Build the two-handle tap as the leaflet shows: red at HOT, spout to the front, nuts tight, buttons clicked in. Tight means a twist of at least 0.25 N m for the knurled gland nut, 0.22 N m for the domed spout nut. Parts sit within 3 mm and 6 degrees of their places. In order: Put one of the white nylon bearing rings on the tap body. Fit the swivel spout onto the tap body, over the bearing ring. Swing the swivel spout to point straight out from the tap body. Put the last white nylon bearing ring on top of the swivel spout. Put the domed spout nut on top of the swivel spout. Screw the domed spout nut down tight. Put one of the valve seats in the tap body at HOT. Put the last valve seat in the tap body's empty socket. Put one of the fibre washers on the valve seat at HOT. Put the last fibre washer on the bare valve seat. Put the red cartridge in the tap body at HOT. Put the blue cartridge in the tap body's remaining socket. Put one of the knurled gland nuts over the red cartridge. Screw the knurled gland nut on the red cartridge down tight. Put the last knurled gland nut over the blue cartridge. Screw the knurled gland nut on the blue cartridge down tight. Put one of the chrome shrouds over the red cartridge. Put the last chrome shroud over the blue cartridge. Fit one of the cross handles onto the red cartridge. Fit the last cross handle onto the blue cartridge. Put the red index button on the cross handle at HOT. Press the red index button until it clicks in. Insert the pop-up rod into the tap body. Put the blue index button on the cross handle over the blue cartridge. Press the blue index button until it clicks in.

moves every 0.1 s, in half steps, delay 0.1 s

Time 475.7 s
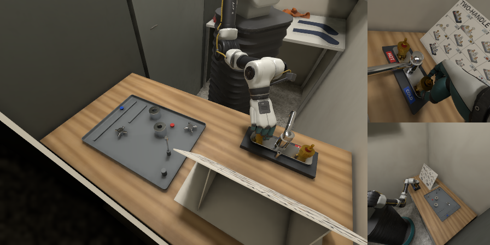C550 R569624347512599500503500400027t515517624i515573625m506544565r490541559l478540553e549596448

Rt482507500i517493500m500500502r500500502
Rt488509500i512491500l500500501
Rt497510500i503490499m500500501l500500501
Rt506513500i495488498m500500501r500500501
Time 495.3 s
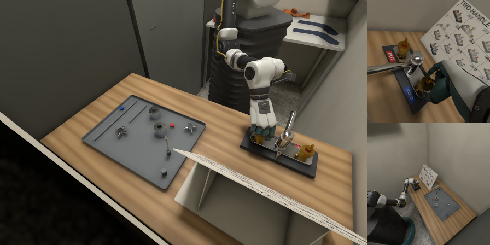C550 R570625347512599500503500400026t504517624i527573625m506544570r490540563l478540557e550596448

Rt497510500i503490499
Rt506513500i495488498
Rt509514499i492487497
Rt511509500i493489497
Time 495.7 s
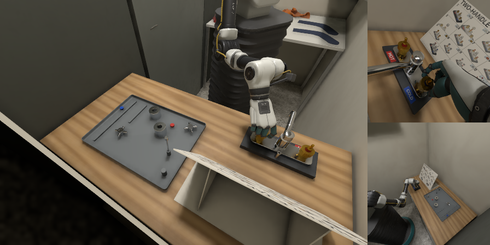C550 R570625347512599500503500400012t496527625i534564625m506544570r490540563l478540557e550596448

Rt511508500i493490497
Rt512507500i493491497
Rt513508499i492491497
Rt514509498i491491496
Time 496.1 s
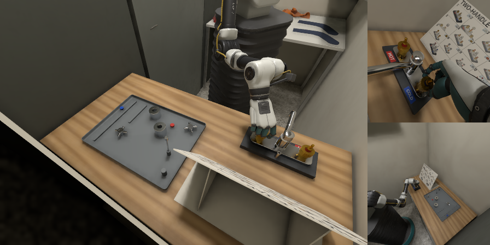C550 R570625347512599500503500400015t500525625i530566625m506544570r490540563l478540557e549596448

Rt514510498i490490497
Rt514511498i491489497
Rt512513497i493488497
Rt510514497i496488497
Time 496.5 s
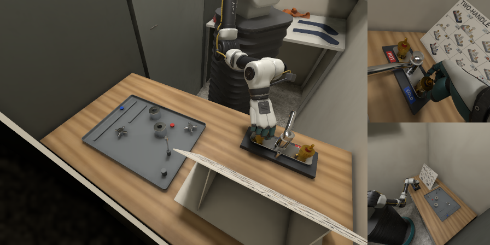C550 R570625347512599500503500400022t509520625i521569626m506544570r490540563l478540557e549596448

Rt504500500i497501500
Rt502497500i499504500
Rt500496500i500505500
Rt495498500i505502500
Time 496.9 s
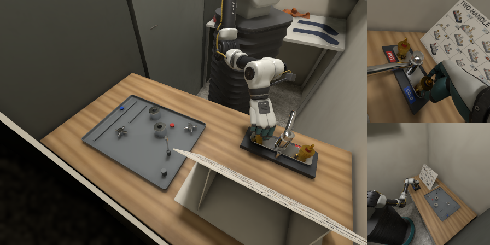C550 R570625347512599500503500400025t515518625i515572626m506544570r490540563l478540557e549596448

Rt487501500i512499500
Rt482506500i517494500
Rt484508499i515492499
Rt493510499i507491499
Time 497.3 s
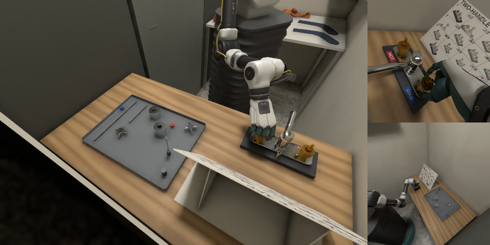C550 R570625347512599500503500400026t503517625i527573626m506544570r490540563l478540557e550596448

Rt503512500i498489499
Rt509514500i493487498
Rt511509500i493489497
Rt511508500i493490497
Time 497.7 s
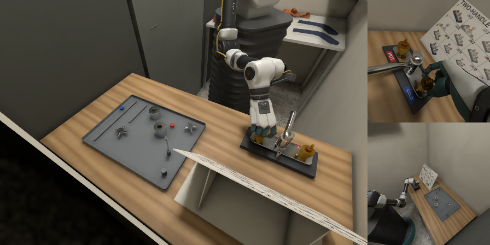C550 R570625347512599500503500400012t497527625i533564625m506544570r490540563l478540557e550596448

Rt511507500i492491497
Rt512508499i492491497
Rt513508498i491491496
Rt514509498i491490497
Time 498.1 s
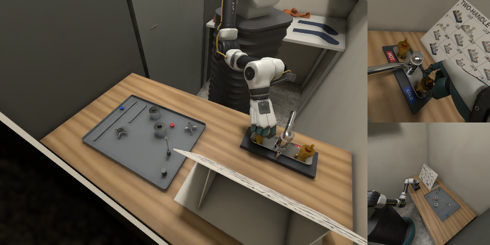C550 R570625347512599500503500400016t500524625i530566626m506544570r490540563l478540557e549596448

Rt514511498i491490497
Rt513512498i493489497
Rt511513497i495488497
Rt505500499i496501500
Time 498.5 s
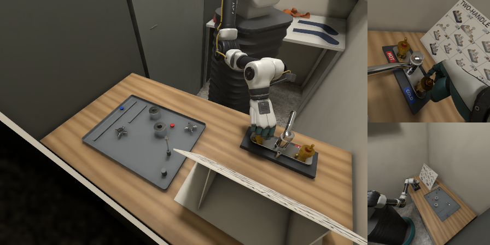C550 R570625347512599500503500400022t511520625i519569626m506544570r490540563l478540557e549596448

Rt502498499i497503500
Rt501496500i499505500
Rt497497500i502503500
Rt490499500i510500500
